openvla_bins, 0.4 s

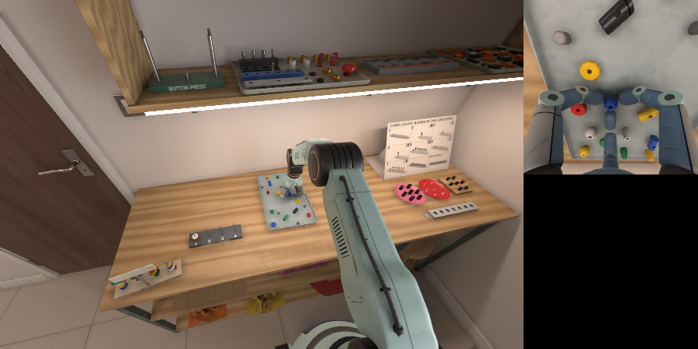R 143 105 977, 0 71 71, -95 -22 21, 26, tips 0 -21 132, 18 11 132, -18 10 132. Base. Camera 774, 0 -71 -71

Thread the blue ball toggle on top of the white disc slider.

128 128 128 128 128 128 23 128 133 128 122 125 128 134 125 128 128 128 128
